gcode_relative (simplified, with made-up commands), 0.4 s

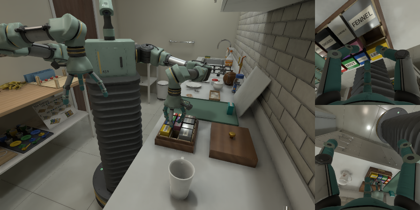R 423 -123 283, 0 0 -100, -70 71 0, 142, tips 0 -82 146, 71 41 146, -71 41 146. L 448 257 108, -1 1 -100, 84 -54 -1, 45, tips 0 31 146, 27 -15 146, -26 -15 146. Base. Camera 1082 -7 533, -86 25 -44, 27 96 1

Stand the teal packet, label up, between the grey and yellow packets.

T1 G91 G1 X-0.3 Y0.8 Z0.2 A0.0 B0.0 C0.0 S141.6
T2 G91 G1 X-28.5 Y90.3 Z0.7 A0.0 B-0.1 C-0.5 S45.1
T2 M100 (thumb) 0.0 4.2 1.5
T2 M100 (index) 5.0 -3.1 2.1
T2 M100 (middle) -5.7 -2.7 2.1
